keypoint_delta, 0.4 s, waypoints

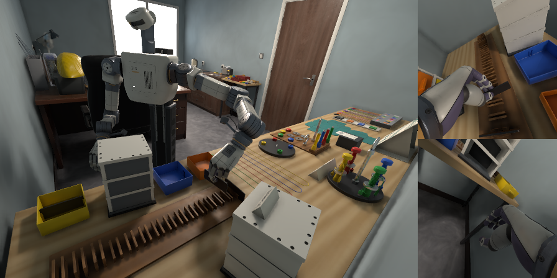R -474 588 775, 8 95 -31, 24 -32 -92, 30, tips 15 24 125, 20 69 125, 4 69 125, -12 70 122, -28 72 109. L 60 419 547, -11 99 11, 70 0 72, 0, tips 15 -40 124, 24 -54 126, 6 -54 125, -10 -41 57, -21 -41 51. Base. Camera 1314, 4 44 90, 100 -8 0

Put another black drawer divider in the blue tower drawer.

R500500500501499496499502504t500500500i500500500m500500500r500500500l500500500 L468484526488500496495500480t502482493i498510496m499507497r500499499l500499499 B500500500
